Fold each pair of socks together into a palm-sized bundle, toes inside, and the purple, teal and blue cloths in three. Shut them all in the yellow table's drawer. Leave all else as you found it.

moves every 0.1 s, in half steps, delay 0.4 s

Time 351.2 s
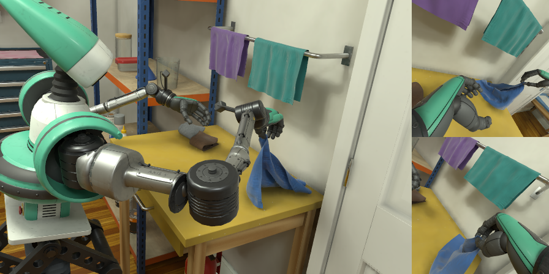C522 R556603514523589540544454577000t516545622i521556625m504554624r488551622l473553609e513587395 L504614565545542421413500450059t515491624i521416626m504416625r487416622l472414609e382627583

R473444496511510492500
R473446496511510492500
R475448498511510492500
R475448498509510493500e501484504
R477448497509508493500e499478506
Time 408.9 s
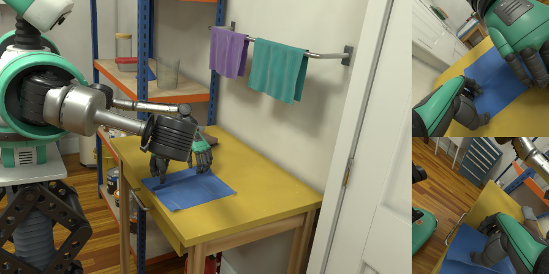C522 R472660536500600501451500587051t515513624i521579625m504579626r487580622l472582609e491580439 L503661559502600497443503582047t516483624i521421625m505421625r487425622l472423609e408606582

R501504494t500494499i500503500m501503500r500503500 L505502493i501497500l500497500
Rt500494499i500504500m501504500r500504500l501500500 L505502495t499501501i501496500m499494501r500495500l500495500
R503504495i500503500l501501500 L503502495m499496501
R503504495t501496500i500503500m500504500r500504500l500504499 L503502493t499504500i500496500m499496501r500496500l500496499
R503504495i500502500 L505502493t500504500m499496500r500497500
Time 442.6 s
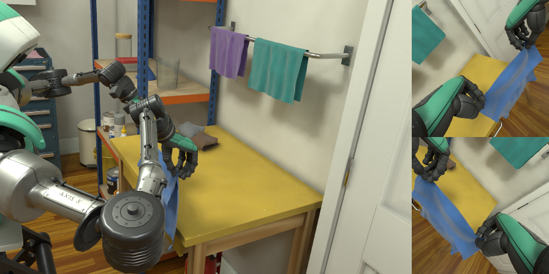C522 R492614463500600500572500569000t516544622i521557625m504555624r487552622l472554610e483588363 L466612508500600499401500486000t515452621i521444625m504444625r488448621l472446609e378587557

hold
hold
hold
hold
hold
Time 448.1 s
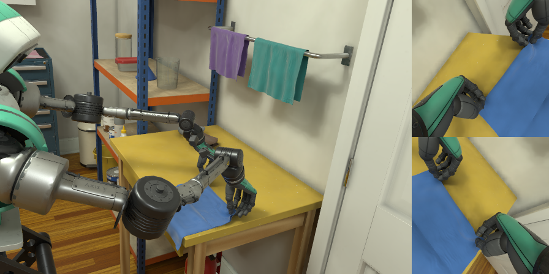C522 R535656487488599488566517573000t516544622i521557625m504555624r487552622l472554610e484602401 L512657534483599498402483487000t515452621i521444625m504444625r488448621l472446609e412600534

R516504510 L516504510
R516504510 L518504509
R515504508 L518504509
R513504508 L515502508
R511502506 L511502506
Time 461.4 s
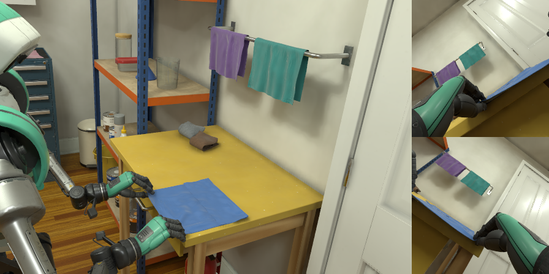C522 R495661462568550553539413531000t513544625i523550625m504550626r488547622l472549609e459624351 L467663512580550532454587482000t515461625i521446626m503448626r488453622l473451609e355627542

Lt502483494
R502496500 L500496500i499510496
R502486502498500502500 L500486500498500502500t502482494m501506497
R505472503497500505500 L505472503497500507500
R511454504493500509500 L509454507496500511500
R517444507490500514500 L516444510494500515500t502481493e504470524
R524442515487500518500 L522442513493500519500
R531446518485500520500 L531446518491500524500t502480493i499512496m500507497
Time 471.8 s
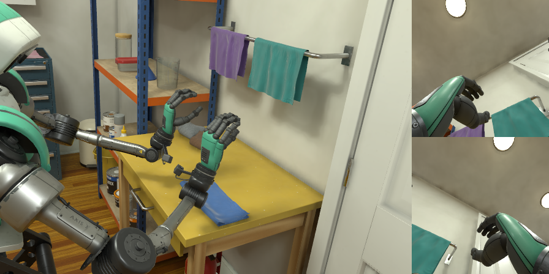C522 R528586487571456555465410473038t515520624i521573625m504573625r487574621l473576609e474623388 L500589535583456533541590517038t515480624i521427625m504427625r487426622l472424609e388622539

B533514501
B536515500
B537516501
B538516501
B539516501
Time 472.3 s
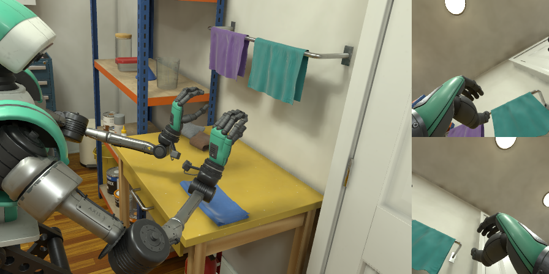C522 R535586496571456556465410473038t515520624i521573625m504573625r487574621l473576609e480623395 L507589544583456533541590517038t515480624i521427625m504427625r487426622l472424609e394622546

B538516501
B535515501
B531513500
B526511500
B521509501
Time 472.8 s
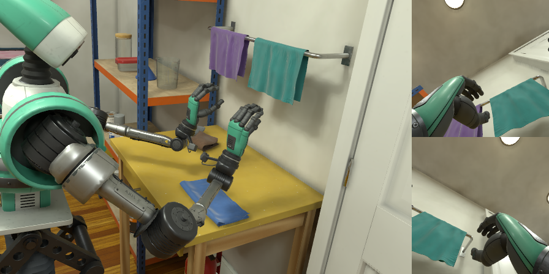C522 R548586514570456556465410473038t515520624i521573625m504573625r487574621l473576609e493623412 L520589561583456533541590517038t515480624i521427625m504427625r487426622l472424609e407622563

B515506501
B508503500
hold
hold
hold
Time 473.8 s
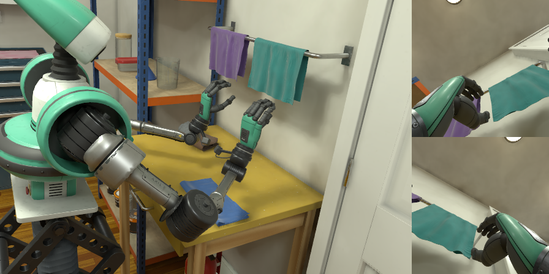C522 R557586527570456556465410473038t515520624i521573625m504573625r487574621l473576609e504623428 L530588574583456534541590517038t515480624i521427625m504427625r487426622l472424609e418622578

R524486515502502498500l500506500 L526490512l500494500
R529484518502502498500 L531488516502502498500i500498500
R531484518504502497500 L533488517501502496500
R531486516 L533488517
R531488516502500498500 L533488515500500498500
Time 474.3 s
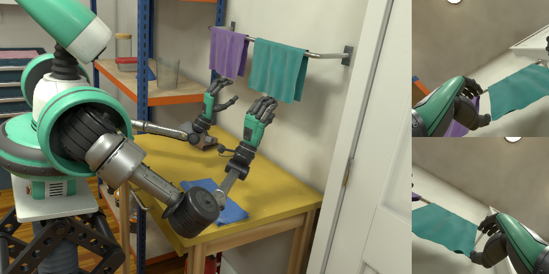C522 R560584528570455555464411472053t515513624i521581625m504581625r487581621l473582609e505622430 L533587576582454533542589517052t515487624i521419625m504419625r487419622l473418609e421622577

R533488515502500498500 L533490515500500498500
R533490517502500498500 L533490515502500498500
R533494519 L533494517
R531494518 L533494515500498498500
R524496513502500500500 L524496513
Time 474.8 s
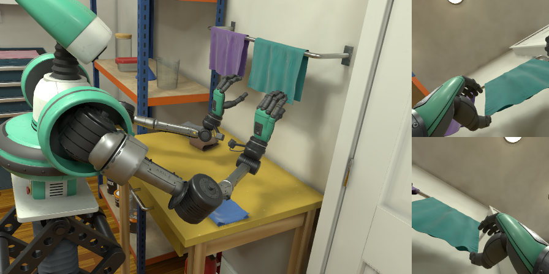C522 R569581533569452554462412471055t515512624i521581625m504582625r487582621l473585609e507619439 L541584580581452532545588517055t515488624i521418625m504418625r487418622l472415609e430618574

R515498508 L515496508500500500500
R507498505 L507498505
hold
hold
hold
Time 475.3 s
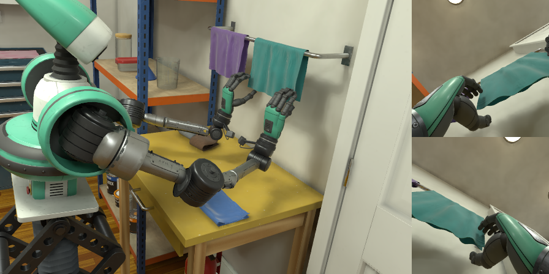C522 R576579537568450553461413469055t515512624i521581625m504582625r487582621l473585609e508614449 L549583584580450532547587518055t515488624i521418625m504418625r487418622l472415609e440613568

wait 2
R502496498t500503500i500499500m500499500r500498500l500497500 L500498500t500497500i500501500r500502500l500503500
R502494498t500508500i500497500m500498500r500495500l500495500 L500496498t500492500i500503500m500502500r500505500l500505500
R504492497t500504501i500495500m500495500l500497500 L498494498t500495500i500505500m500505500
R504492497t500504500i500498500m500498500r500495500l500496500 L498494500t500496500i500503500m500502500r500505500l500504500
R504492497t499500500i500498500m500498500r500498500l500499500 L498496500t500499500i500502500m500501500r500502500l500501500
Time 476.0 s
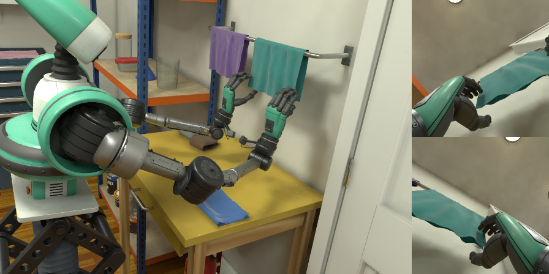C522 R577579537569450553461413469055t515512624i521581625m504582625r487582621l473585609e508613451 L550583585581450532546587518055t515488624i521418625m504418625r487418622l472415609e441612567

R502494498r500498500l500497500 L498494498t500501500m500501500r500502500l500503500
R495494497t500506499i500496499m500497499 L493494497t500494499i500504500m500502500
R491496493t500501500i500498500m500498500l500499500 L491494495t500499500i500502500
R487498492t500503500i500498500l500499500 L489496496t500498500
R487498492t501508499i500496500m500497500r500496500l500495500 L489496494t500493499i500505499m500503500
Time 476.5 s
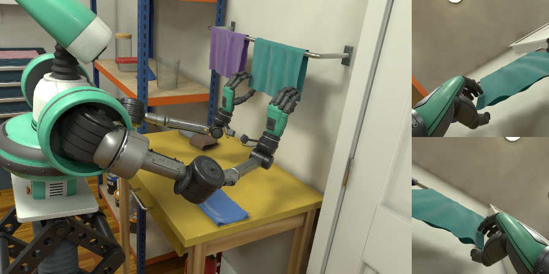C522 R578577537569450553461413469045t515518624i521578625m504579625r487576621l473579610e508612451 L550582585581450532546587518045t515482625i521423626m504421625r487424622l472421609e441612568

R487498494t500501500i501500500m500499500r500498500l500498500 L491496493t500501500i500501500
R489498494t500505500i500497500m500498500r500495500l500496500 L491496495t500499500i500502500r500503500l500502500
R489496496t499497501i500499500m500498500r500499500l500500499 L491496495t500501500m500500501r500505500l500504500
R493494495t500501500i500499500m500499500r500497500l500497500 L491496495t500494500i500503500m500501500r500506500l500505500
R493494497t500506499i500496500m500497500r500497500l500497500 L493498495t500497500i500503500m500505500r500503500l500503500
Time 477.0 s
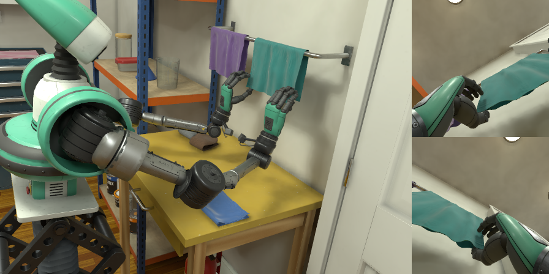C522 R576577535569450553461413469038t515522624i521574625m504576625r487575621l473576610e508613447 L548581583581450532546587518039t515479624i521426625m504423625r487425622l472423609e438613570

R493496497t500501500i500497500m500496500r500499500l500499500 L493498495t500497500m500502500r500503500l500504500
R496498499t500503500i500498500m500499500r500498500l500498500 Lt501492498i500506499m500504499r500504500l500504500
Rt500497501m500498500r500501500l500501500 Lt500501500i500501500m500501500r500501500l500501500
Lm500502500r500498500l501498500
Rm500498500l500501500
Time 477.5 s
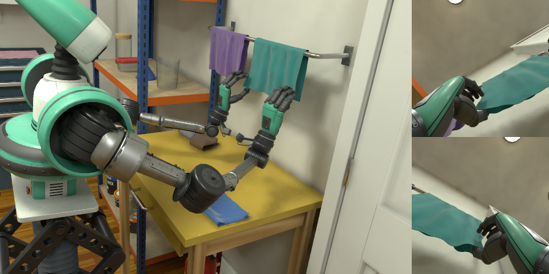C522 R573576534569450553461413469030t515527624i521571625m504573625r487569621l472571609e509615444 L545580582581450532546587518031t515475624i521430625m504428625r487430622l472428609e436614572

Ll500498500
hold
hold
R498498498 L498498498
hold
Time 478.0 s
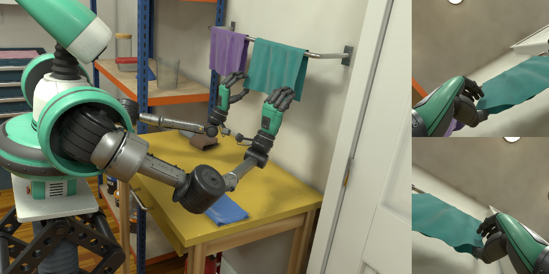C522 R573576534569450553461413469030t515525624i521570625m504570625r487570621l472572609e509615444 L545580582581450532546587518029t515475624i521431625m504430625r487430622l473429609e435615572

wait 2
R502500500t500502500i500499500m500499500r500499500l500498500 L502500502t500499500i500501500m500502500r500502500l500502500
R502502502i500499500r500495500l500495500 L502502502t500498500m500501500r500506500l500506500
Rt500508498i500497499m500498499l500495500 L502502500t501493499i500504499m500502499
R500502502t500504500i500496500m500496500 L502504500t500497500i500504500m500504500
R500502502t500504500m500496500r500496500l500496500 Lt500497500i500504500m500505500r500503500l500503500
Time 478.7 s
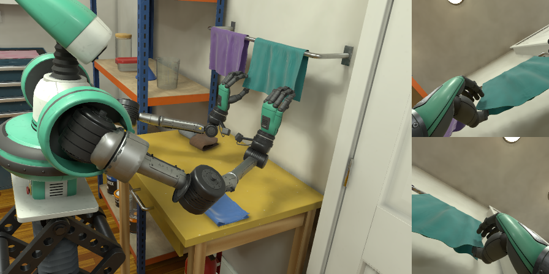C522 R573575534569450553461413469030t515525624i521570625m504569625r487570621l472572609e509615443 L545580582581450532546587518029t515475624i521431625m504430625r487430622l472428609e435615572

R500502502m500496501r500495500l500495500 L502502502t499499501i500503501r500505500l500505500
R502502502t500503500i500496500m500496500r500495500l500495500 L502502502t500498500i500504500m500505500r500506500l500506500
R502502502t500503500i500496500m500495500r500495500l500495500 L502504502t500497500i500505500m500505500r500506500l500506500
R502502502t500504500i500496500m500495500r500495500l500495500 L502502500t500496500i500506500m500505500r500506500l500506500
Rt500503500i500496500m500495500r500495500l500495500 L502502500i500505500m500505500r500506500l501506500
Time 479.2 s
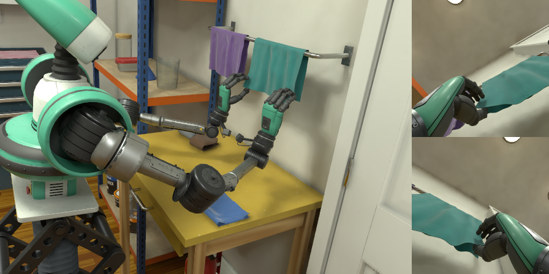C522 R573576534569450553461413469020t515531624i521565625m504565625r487564622l472565609e509615444 L546581582581450532546587518020t515471624i521436625m504436625r487437622l472435609e436615572

R500502500t500504500i500496500m500495500r500495500l500495500 L502502502t500496500i500505500m500505500r500506500l501506500
R502502502t500504500i500496500m500495500r500495500l500494500 L502502502t500496500i500506500m500505500r500506500l500506500
R502502502t500504500i500496500m500495500r500495500l500494500 L502502500t500496500i500506500m500505500r500506500l500506500
R500500500t500504500i500496500m500495500r500495500l501494500 Lt500496500i500506499m500505500
Rt499504500i500496500m500495500r500495500 Lt500495500i500506498m500505500
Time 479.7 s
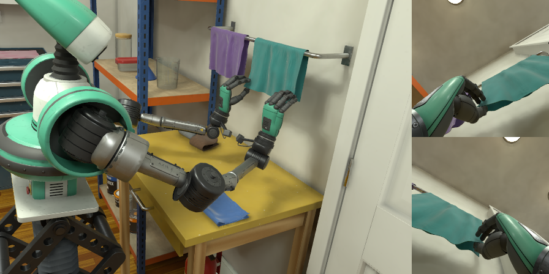C522 R574577535569450553461413469009t515535624i521560625m504558625r487556622l472557609e508614445 L546582582581450532546587518009t515467624i521443626m504443625r487446622l472444610e437614571

Rt499504500i500495500m500494500 Lt500495500m500505500
Rt500505500i500495500 Lt500494500m500504500
Rt500507499i500494499m500496499 Lt500493500
Rt500505499i500493498 Lt500492498m500502499
Rt500509497i499494498m501495498 Lt501485494i499508497m500505497
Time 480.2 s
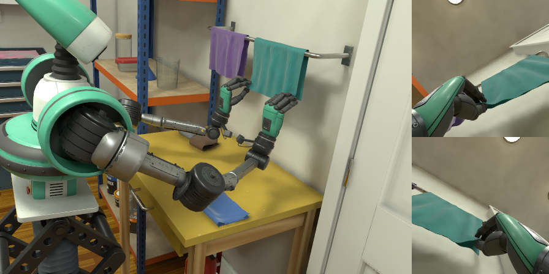C522 R574577535569450553461413469000t515540625i521555626m504551626r487548622l473550609e508614446 L547582582581450532546587518000t515462625i521449626m504450626r487453622l472451610e437614570

Rt501516494i499491497m501493497 Lt502478491i498512496m501507496
Rt502522491i498488495m501492496
hold
hold
Rt502520492
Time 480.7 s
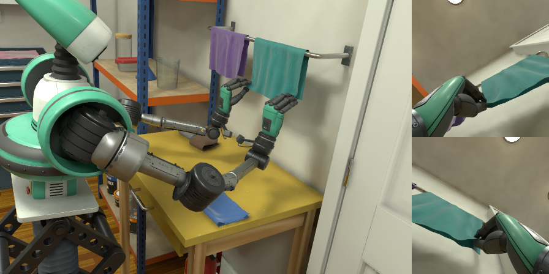C522 R574577535569450553461413469000t515539626i521553626m504549627r487547622l473549609e508614446 L547582582581450532546587518000t514461625i521449625m503452626r487453622l472451610e437614570

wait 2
R495498497496502503500 L496496499498500502500
R489496494495502507500 L489494494497500509500
R480492487490500514500 L478490489494500515500
R469488482485500520500 L467486485491500522500
R462484477481500523500 L463482481490500526500
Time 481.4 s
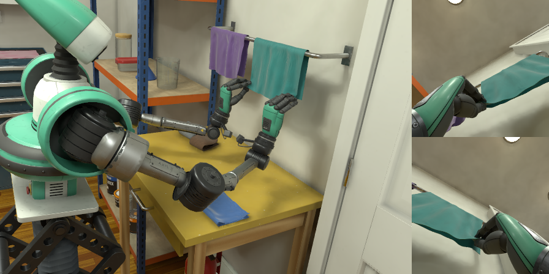C522 R574577535569450553461413469000t515541625i521552626m503549626r487547622l473549609e508614446 L547582582581450532546587518000t514460625i520450626m504452626r487453622l472451610e437614570

R462480477481498523500 L461480480488500530500
R462476477481498523500 L462476479488500530500
R462474479481500523500 L462472479488500528500
R462472479481500523500 L462470477490500528500
R464468479482500525500 L462468477490502528500
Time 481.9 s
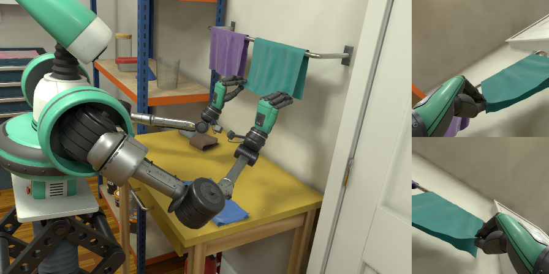C522 R569576532575466557474406479000t515541625i521553626m503549626r487547622l473549609e508619431 L541580580587465535532594512000t514460625i520450626m504452626r487453622l472451610e424618578

R464468479482500525500 L464466479488502528500
R465470481482500525500 L465466481488500528500
R467472481482500525500 L467472481488500530500t503480492
R469472480482500525500 L467474483488500530500
R469476482480500525500 L467476483488500530500
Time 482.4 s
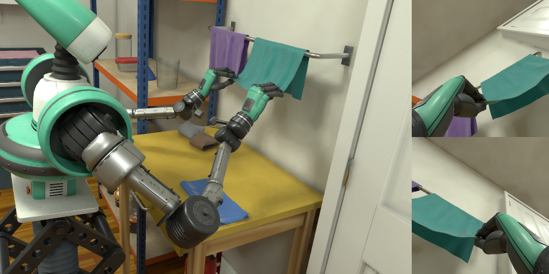C522 R560570526579494561495400496000t515542625i521553626m503549626r487547622l473549609e505621418 L532574575593494537506600502000t514460625i520449626m504452626r487453622l472451610e410620583

R469478482480500525500 L467476483488500530500
R469480482480500525500 L469478482489500532500
R469478482480498525500 L469478482489500532500
R469478482480498525500e520448499 L469478482488500530500
R469480484482500527500e519452507 L471478482488500530500
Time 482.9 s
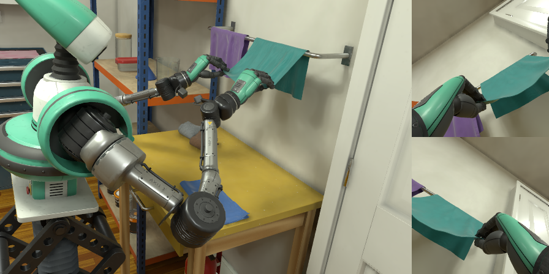C522 R551564521577522559517402513000t515542625i521553626m503549627r487547622l473549609e508613411 L523568570591521536480598492000t514460625i520449626m504452626r487453622l472451610e404613589

R471482484482500527500 L471480482488500530500
R471484484480500525500 L471484484486500530500
R471486484480500525500 L473488484486500530500e523460505
R472488486480500525500 L473488484488500530500e525460504
R474492486480500525500 L473492484488500530500e526464500
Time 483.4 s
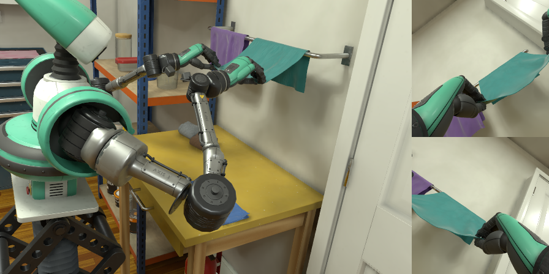C522 R542560516569549553539413530000t515542625i521553626m503549627r487547622l473549609e513601410 L515563565581548533455587482000t514460625i520449626m504452626r487453622l472451610e406601594

R476496487480500527500 L476496485488500530500
R476494487482500527500 L476496487488500530500
R476498487482500525500 L476498487488500530500
R476500487480500525500 L478498487488500530500
R478500487480500525500 L478498487488500530500
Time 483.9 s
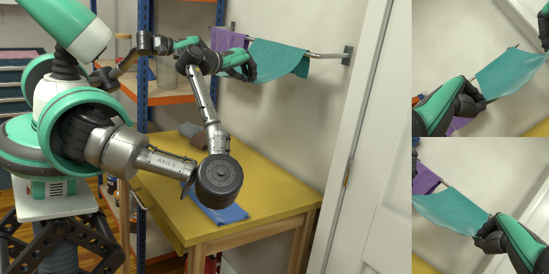C522 R535558512555572542557430544000t515542625i521553626m503549627r487547622l473549609e517592416 L507561561565572526434570473000t514459625i520449626m504452626r487453622l472451610e411591595

R480500487480500525500e505464517 L480500487488500530500e521464495
R480502487482498525500e503456506 L480502487488500530500e510456497
R478504489482500525500e500456500 L478502487488500530500e506454499
R480506489481500523500e500458500 L480502489488500528500e500458498
R485506492485500519500e498468498 L485504492491500522500e498466500
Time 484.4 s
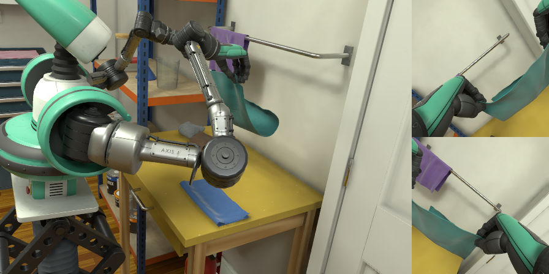C522 R528559508537589528570454554000t515542625i521553626m503549627r487547622l473549609e519585423 L500561557543588517418547467000t514459625i520449626m504452626r487453622l472451610e419584593

R491504495490500514500e499478496 L489504496494500515500e494478501
R495502497e500488498 L496502499497500509500e498486498
R498500498498500502500e500496498 L500500498499500504500
L500500498
hold
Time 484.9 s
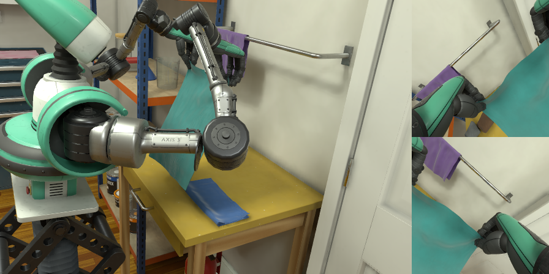C522 R522560505517598513577478560000t515542625i521553626m503549627r487547622l473549609e519574424 L494562554520598508409522464000t514459625i520449626m504452626r487453622l472451610e420574593

hold
hold
hold
hold
hold
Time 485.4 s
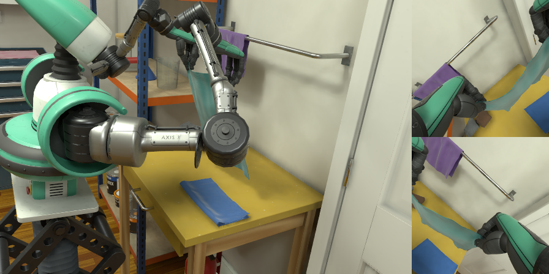C522 R521561504514598511578482560000t515542625i521553626m503549627r487547622l473549609e519573423 L493563553516599507408517464000t514459625i520448626m504451626r487453622l472451610e420572593

hold
hold
hold
B498503500
B493508500
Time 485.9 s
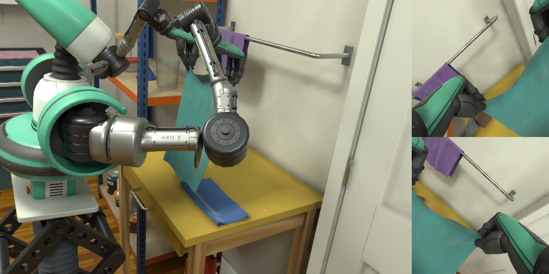C522 R521561504514598511578482560000t515542625i521553626m503549627r487547622l473549609e519573424 L493563553516598507408517464000t514459625i520448626m504451626r487453622l472451610e420572593

B488514499
B483520499
B479526499
B475531500
B472534499
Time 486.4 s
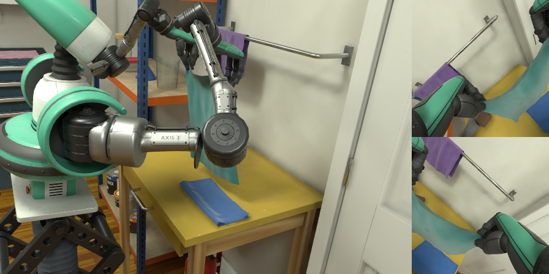C522 R521561504514598511578483560000t515542625i521553626m503549627r487547622l473549609e518573424 L493563554516599507408517464000t514459625i520448626m504451626r487453622l472451610e418572593

B470537499
B468540499
B466541499
B466542499
B467541499
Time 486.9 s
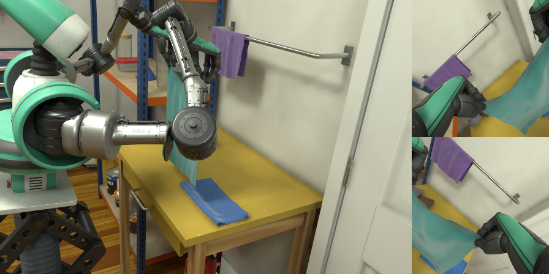C522 R503561511514598511578482560000t515542625i521553626m503549627r487547622l473549609e501573430 L475563560516598507408517464000t514459625i520448626m504451626r487453622l472451610e402572600

B468539499
B470536499
B473533499
B477529499
B481523499
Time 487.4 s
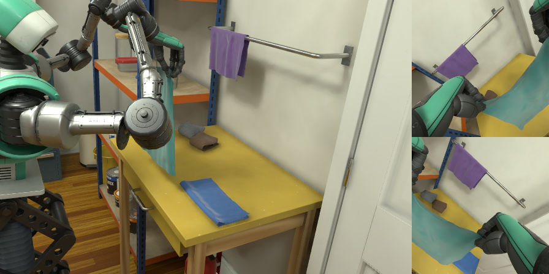C522 R477561520514598511578482560000t515542625i521553626m503549627r487547622l473549609e475573440 L449563570516598507408518464000t514459625i520448626m504451626r487453622l472451610e377572610

L504500499 B486518500
R506502497500500502500 B491512500
B495506500
hold
hold
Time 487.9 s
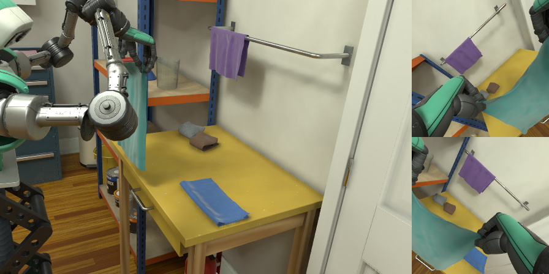C522 R457561528515598510578482559000t515542625i521553626m503549627r487547622l473549609e455573447 L430563577516598506408518465000t514459625i520448626m504451626r487453622l472451610e357572617

hold
hold
hold
hold
hold
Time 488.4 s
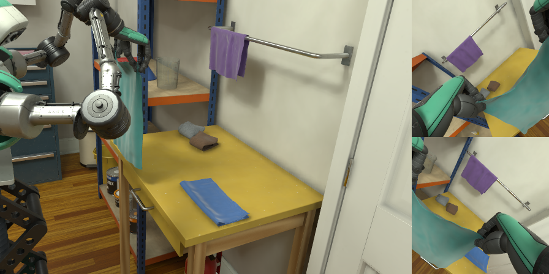C522 R454561529514599510579483559000t515542625i521553626m503549627r487547622l473549609e451573449 L427563579516598506408517465000t514459625i520448626m504451626r487453622l472451610e354572619

hold
hold
hold
hold
hold
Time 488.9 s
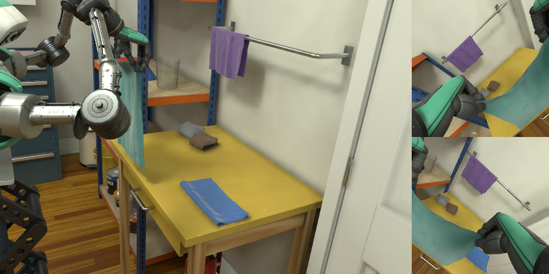C522 R454561529514599510579483559000t515542625i521553626m503549627r487547622l473549609e451573449 L426563579516598506408517465000t514459625i520448626m504451626r487453622l472451610e354572619

hold
hold
hold
hold
hold
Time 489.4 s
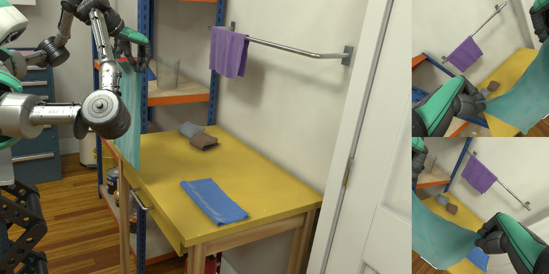C522 R454561529514599510579483559000t515542625i521553626m503549627r487547622l473549609e451573449 L427563579516598506408517465000t514459625i520448626m504451626r487453622l472451610e354572619

hold
hold
hold
hold
hold
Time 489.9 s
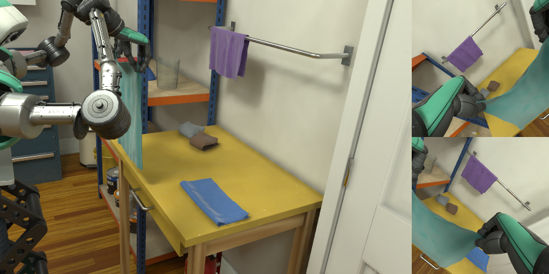C522 R454561529514599510579483559000t515542625i521553626m503549627r487547622l473549609e451573449 L427563579516598506408517465000t514459625i520448626m504451626r487453622l472451610e354572619

hold
hold
hold
hold
hold
